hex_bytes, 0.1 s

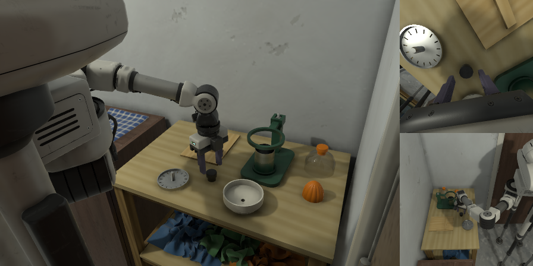R -2 536 727, 1 100 1, 78 -1 63, 55. Base. Camera 593, -3 50 87, 100 7 0

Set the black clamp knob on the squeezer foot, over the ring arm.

80180488980080080080C800800800
